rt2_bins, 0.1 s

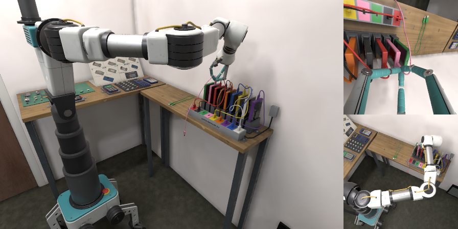R 691 -329 1043, 32 46 -83, 35 75 56, 0, tips 0 -6 197, 6 1 201, -2 3 200. Base. Camera -151 -924 1358, 58 66 -47, 75 -66 0

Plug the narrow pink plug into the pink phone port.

0 128 128 126 128 128 128 208 128 128 128 128 128 128 128 128 128 128 128 128
